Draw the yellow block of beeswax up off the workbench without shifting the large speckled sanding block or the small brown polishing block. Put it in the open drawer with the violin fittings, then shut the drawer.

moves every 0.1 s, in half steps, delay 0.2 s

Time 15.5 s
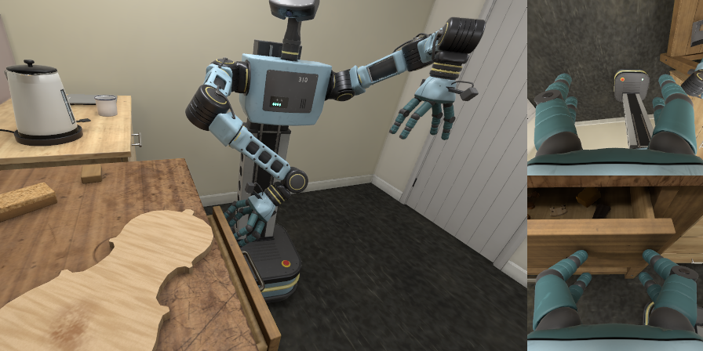C527 R487624393429562468460500591072t518456631i519544631m481544631r481456631e463548424 L604545412500600500403500474112t519566631i519434631m481434631r481566631e624499485

R441496476
R449498478
R455498481
R458498484
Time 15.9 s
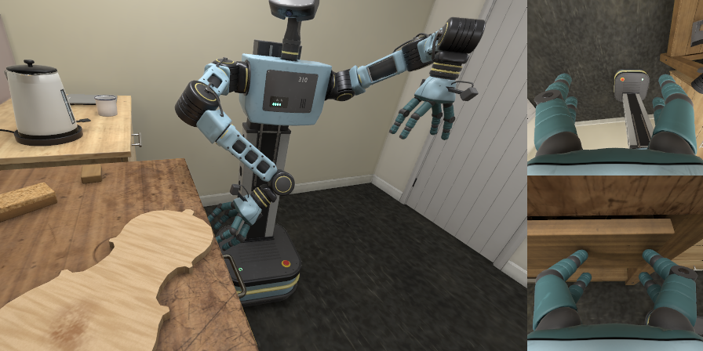C527 R478624390428562468460500592072t519456631i519544631m481544631r481456631e457546424 L604545412500600500403500474112t519566631i519434631m481434631r481566631e624499485

R464498486
hold
hold
hold
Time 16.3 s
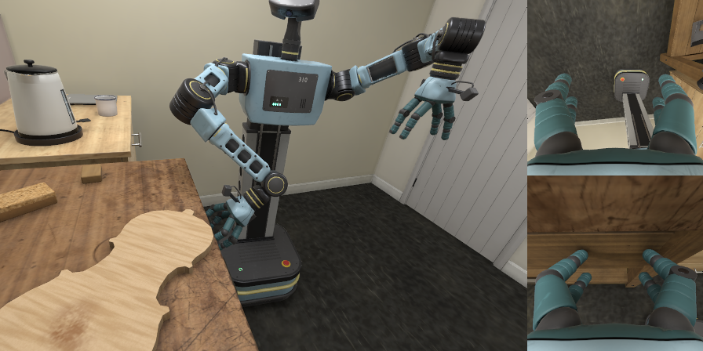C527 R474624388428562468460500592072t519456631i519544631m481544631r481456631e454545424 L604545412500600500403500474112t519566631i519434631m481434631r481566631e624499485

Ri500499500
hold
R496498502t502487500i500512500m500512500r500489500
R513498512t502483500i500516500m500513500r500487500
R542490528t502482499i500518499
R576478547t500492499i500507500
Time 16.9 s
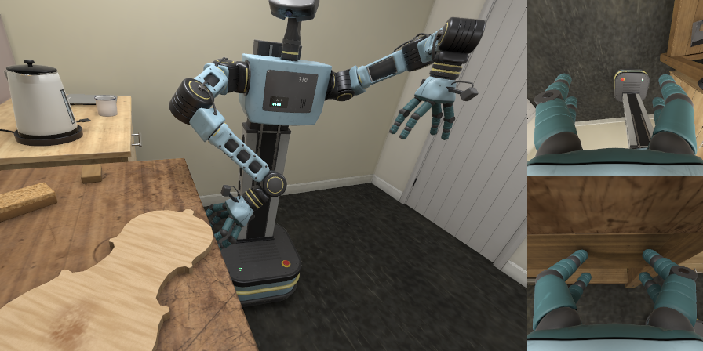C527 R474624388428562468460500592082t519451632i519549631m481549631r481451631e454546424 L604545412500600500403500474112t519566631i519434631m481434631r481566631e624499485

R588466552t499501500i500500499
R579464547t498504500i500497500e555492496
R551472533e547488496
Rt499502500 L496498502
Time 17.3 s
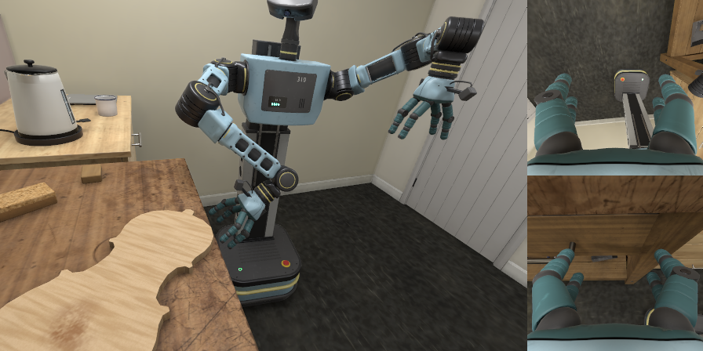C527 R486620395428562468460501592102t520440631i519559631m481556631r481443631e462546424 L603545412500600500403500474112t519566631i519434631m481434631r481566631e624499485

hold
R499498501
hold
hold
